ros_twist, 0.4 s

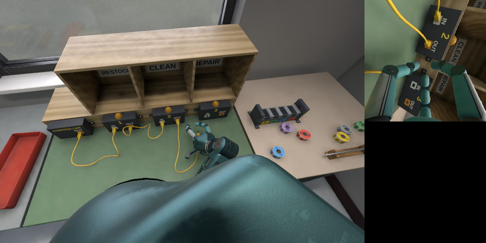R 311 -335 82, 89 -30 -35, 24 -35 90, 30, tips 0 -24 153, 20 12 153, -21 12 152. Base. Head -43 57. Camera 81 -48 704, 39 -37 -84, -69 -73 0

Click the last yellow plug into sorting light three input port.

twist: {linear: {x: -0.047, y: -0.011, z: -0.036}, angular: {x: -0.69, y: 0.74, z: 0.20}}
gripper: {position: 0.031}
thumb: {thumb_x: 0.000, thumb_y: 0.000, thumb_z: 0.000}
index: {index_x: 0.000, index_y: 0.000, index_z: 0.000}
middle: {middle_x: 0.000, middle_y: 0.000, middle_z: 0.000}
cmd_vel: {linear: {x: 0.000, y: 0.000}, angular: {z: 0.000}}
head: {pan: 0.00, tilt: 0.00}
